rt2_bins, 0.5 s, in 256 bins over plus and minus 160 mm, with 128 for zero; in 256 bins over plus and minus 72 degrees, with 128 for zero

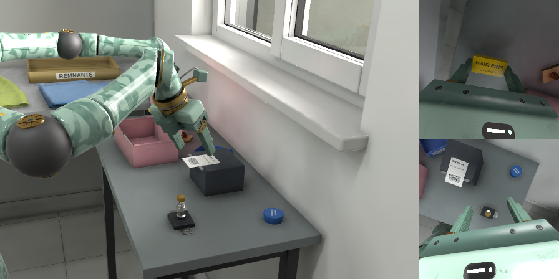R 601 -302 945, 44 15 -89, 52 -84 12, 76. L 691 344 810, 1 0 -100, 22 -98 0, 70. Base. Camera 286 -1179 1345, 34 86 -38, 93 -36 4

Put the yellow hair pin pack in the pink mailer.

0 215 97 75 136 129 113 79 83 120 202 127 130 126 98 128 128 128
